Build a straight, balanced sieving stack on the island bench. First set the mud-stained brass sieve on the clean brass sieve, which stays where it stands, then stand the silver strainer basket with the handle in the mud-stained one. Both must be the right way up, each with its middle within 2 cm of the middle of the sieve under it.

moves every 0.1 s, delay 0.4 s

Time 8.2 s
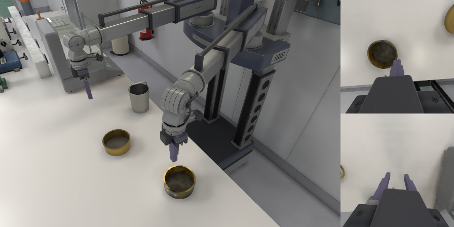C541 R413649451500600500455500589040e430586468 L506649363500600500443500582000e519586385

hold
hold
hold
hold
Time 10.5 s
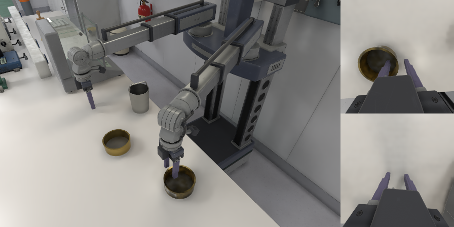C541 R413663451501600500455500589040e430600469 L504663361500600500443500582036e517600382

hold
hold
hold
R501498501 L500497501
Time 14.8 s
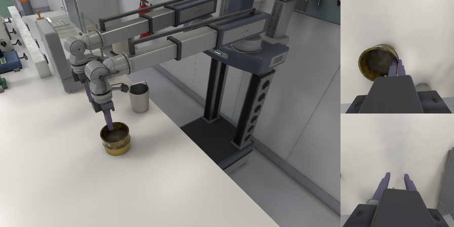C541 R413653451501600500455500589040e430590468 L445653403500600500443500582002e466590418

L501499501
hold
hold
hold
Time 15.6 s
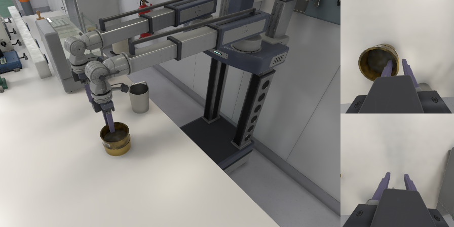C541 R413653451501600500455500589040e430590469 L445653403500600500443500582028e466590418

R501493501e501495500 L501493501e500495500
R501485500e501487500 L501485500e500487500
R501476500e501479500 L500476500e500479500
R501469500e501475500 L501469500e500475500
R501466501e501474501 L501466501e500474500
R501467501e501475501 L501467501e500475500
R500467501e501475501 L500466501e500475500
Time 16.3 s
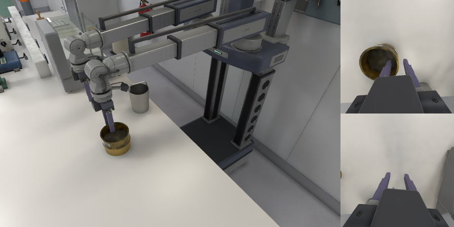C541 R413651451501600500455500589040e430588469 L445651403500600500443500582034e466588418

R500467501e501475501 L500467501e500475500
R500467501e501475501 L501467501e500475500
R501470501e501474501 L501470501e500474500
R501476501e501478500 L501476501e500478500
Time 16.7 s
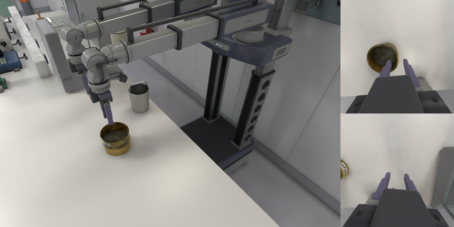C541 R413641451501600500455500589040e431578468 L445641403500600500443500582034e466578418

hold
hold
hold
R512499500 L514499497
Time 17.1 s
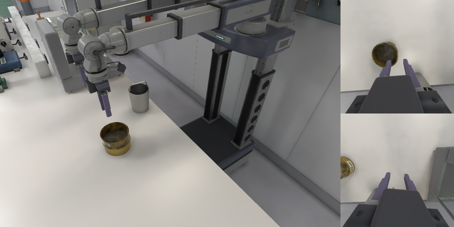C541 R413631451501600500455500589040e430568469 L445631403500600500443500582034e466568418

R524499500500501500500 L530499493
R538498501 L549498488
R544498501500501501500 L557498486
R549498501 L562498485
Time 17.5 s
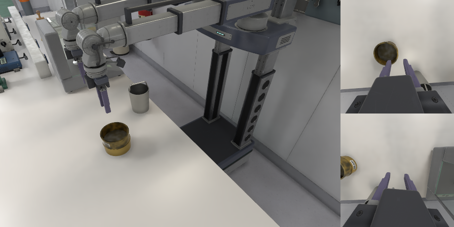C541 R413628451501600500455500589040e431565469 L445628404500600500443500582034e466565418

R549499500500501500500 L562499485
R549499500 L563499485
R548499500 L562499485
R549499501500501500500 L562499485
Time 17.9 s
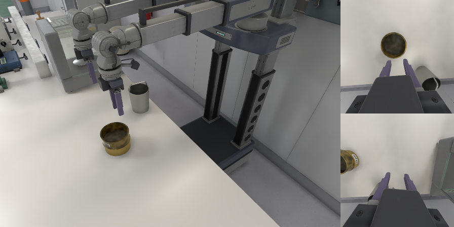C541 R424628451500600500456500590040e441565469 L460628400500600500443500582034e480565416

R549499501 L562499485
R548499501 L562499485
R547499501499501499500 L560499486
R539499500 L550499488
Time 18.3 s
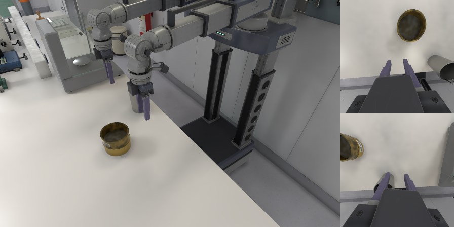C541 R442628451500600500457500590040e458565471 L484628394500600500443500582034e501565412

R530499500500501500500 L538499491
R516499500 L521499495
hold
hold
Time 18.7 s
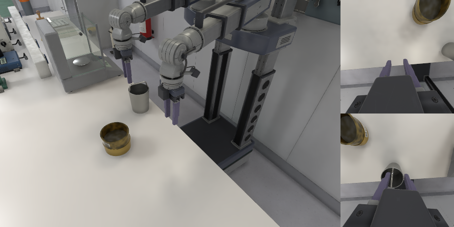C541 R461628452500600500458500591040e475565472 L507628388500600500443500582034e522565409

hold
hold
hold
hold
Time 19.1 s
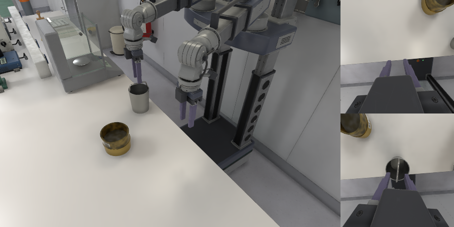C541 R469628451499600500458500591040e482565473 L517628386500600500443500582034e531565407

R500499502 L500499502
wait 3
R500500501
R500504501e499505501 L500504501e500505500
R500513501e499514501 L500512501e500514500
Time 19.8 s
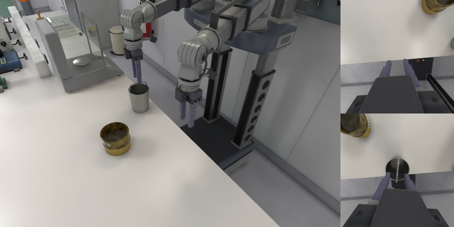C541 R469628452500600500458500591040e482565473 L517628386500600500443500582034e530565408

R500521501e499521501 L500521501e500521500
R500523501e499524500 L500523500e500524500
R500519501e499520500 L500519500e500520500
R500510501e499511500 L500510501e500511500
hold
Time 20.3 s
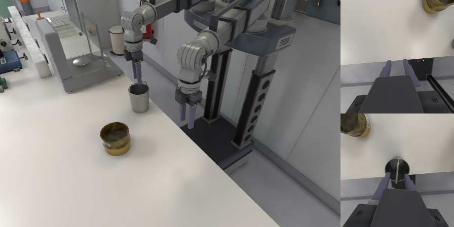C541 R469631452500600500458500591040e482567473 L517631386500600500443500582034e530567408

hold
hold
hold
R500499500500500500460
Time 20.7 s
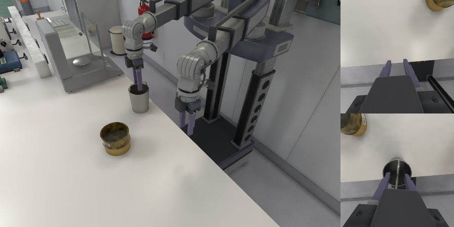C541 R469637452500600500458500591040e482575473 L517638386500600500443500582034e530575408

hold
hold
hold
hold
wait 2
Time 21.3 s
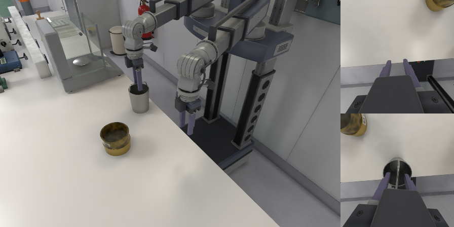C541 R469637452500600500458500591040e482574473 L517637386500600500443500582034e530574408

hold
hold
hold
R500498501 L500497500
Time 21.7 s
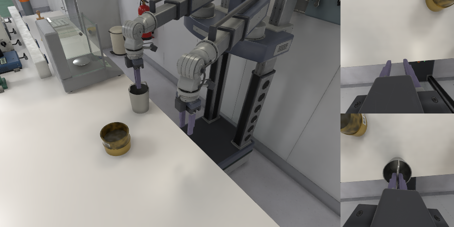C541 R469637452500600500458500591006e482574473 L517637386500600500443500582034e530574408

R500492501e499493501 L500492500e500493500
R500484501e499485501 L500484501e500485500
R500475501e499478501 L500475501e500478500
R500468501e499475501 L500468501e500475500
R500466501e499474501 L500466501e500474500
R500466501e499474501 L500466501e500474500
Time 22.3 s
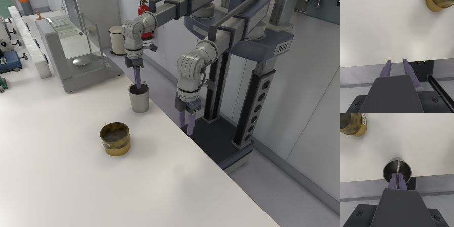C541 R469637452500600500458500591005e482574473 L517637386500600500443500582034e530574408

R500467501e499475501 L500468501e500475500
R500466501e499475501 L500467501e500475500
R500468501e499475501 L500468501e500475500
R500474501e500475501 L500474501e500475500
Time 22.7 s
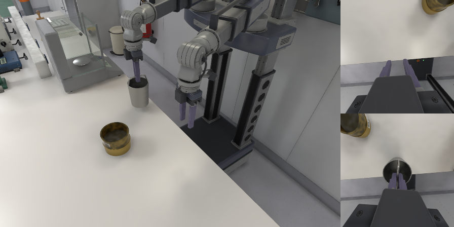C541 R469628452500600500458500591005e482565473 L517628386500600500443500582034e530565408

R500483501e500484501 L500483501e500484500
hold
hold
R496500487
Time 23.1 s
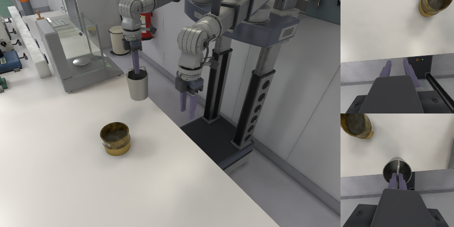C541 R469618452500600500458500591005e482555473 L517618386500600500443500582034e530555408

R492499472
R486499455
R483499446
R482499441
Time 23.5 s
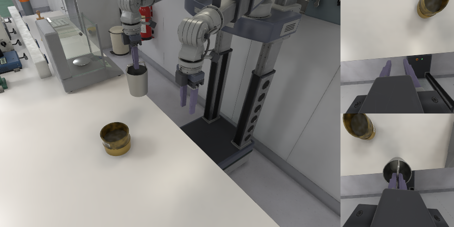C541 R469614452500600500458500591005e482551473 L517614386500600500443500582034e530551408

R482498440
R482498442499500500500
R482498442
R483498442
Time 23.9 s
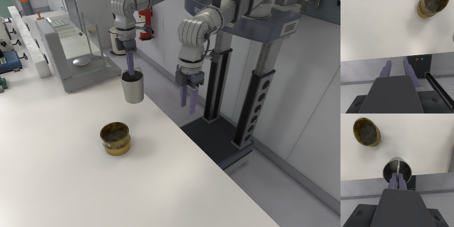C541 R464614437500600501458499591005e477551459 L517614386500600500443500582034e530551408

R483498443
R485498452
R489498465
R494498482
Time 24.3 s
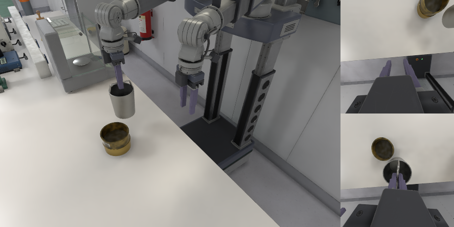C541 R458614414500600500458500591005e470551437 L517614386500600500443500582034e530551408

hold
hold
hold
R500500501 L500501501
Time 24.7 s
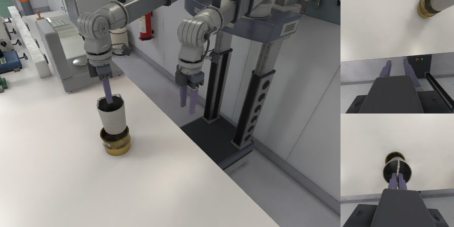C541 R452614395500600500458500591005e464551418 L517614386500600500443500582034e530551408

R500507501e500509499 L500508501e500509500
R500516501e500517499 L500517501e500517500
R501524501e500524500 L500524501e500524500
R500526501e500526500 L500526501e500526500
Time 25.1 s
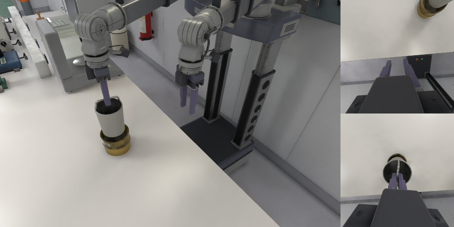C541 R452614393500600500458500591005e463551416 L517614386500600500443500582034e530551408

R500523501e500525500 L500524502e500525500
R500516502e500518500 L500516502e500518501
hold
hold
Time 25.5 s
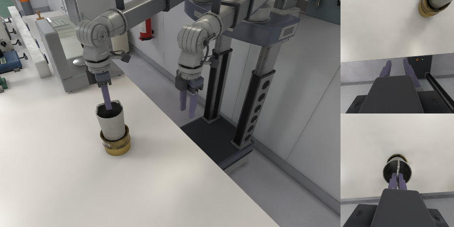C541 R452618393500600500458500591005e463556416 L517618386500600500443500582034e530556408

hold
hold
R500499501500500500535
hold
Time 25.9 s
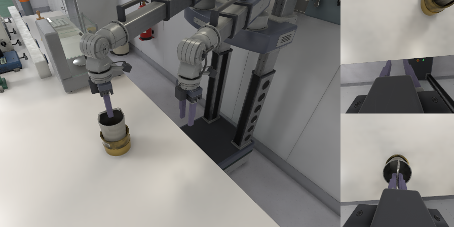C541 R452626393500600500458500591005e463563416 L517626386500600500443500582034e530563408

hold
hold
hold
hold
hold
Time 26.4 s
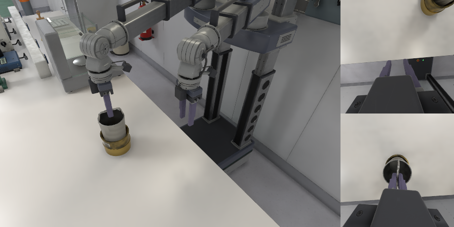C541 R452626393500600500458500591007e463563416 L517626386500600500443500582034e530563408

hold
hold
hold
R500498501 L500498501
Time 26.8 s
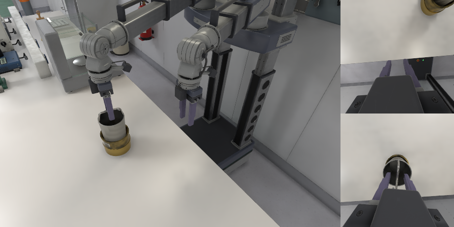C541 R452626393500600500458500591040e463563416 L517626386500600500443500582034e530563408

R500493501e500494500 L500492501e500494500
R500484501e500486500 L500484501e500486500
R500475501e500478500 L501475501e500478500
R500468502e500475500 L501468501e500475500
R500465502e500474500 L501465501e500474500
R500467501e500475500 L500467502e500475500
R500466501e500475500 L500466502e500475500
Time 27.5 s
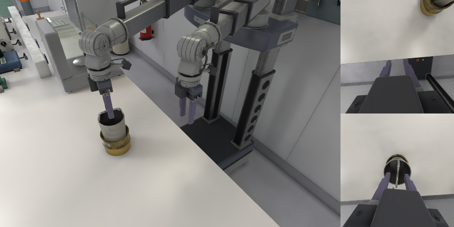C541 R452623393500600500458500591040e463561416 L517623386500600500443500582034e530561408

R501467501e500475500 L500467501e500475500
R501470502e500475500 L500470501e500475500
R500477501e500479500 L500477501e500479500
R500487501
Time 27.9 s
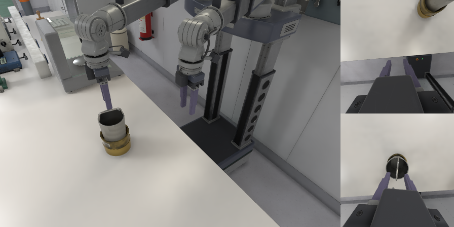C541 R452613393500600500458500591040e463551416 L517613386500600500443500582034e530551408

hold
hold
hold
hold
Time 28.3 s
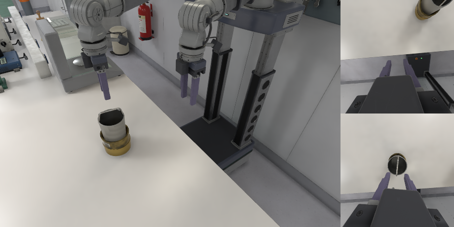C541 R452604393500600500458500591040e463541416 L517604386500600500443500582034e530541408

hold
hold
hold
hold
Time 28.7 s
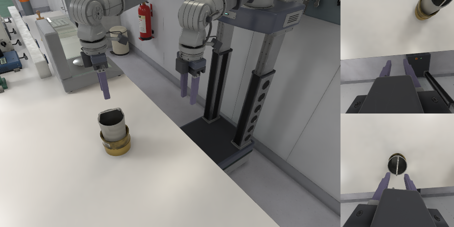C541 R452604393500600500458500591040e463541416 L517604386500600500443500582034e530541408

hold
hold
hold
hold
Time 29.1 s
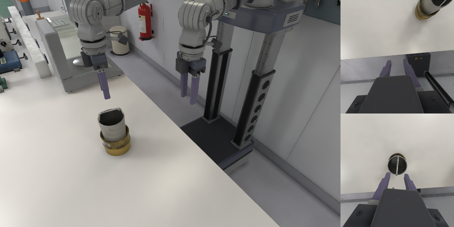C541 R452604393500600500458500591040e463541416 L517604386500600500443500582034e530541408

hold
hold
hold
hold
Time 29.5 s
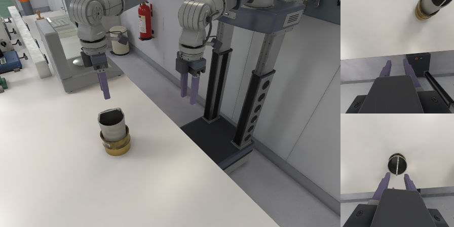C541 R452604393500600500458500591040e463541416 L517604386500600500443500582034e530541408

done
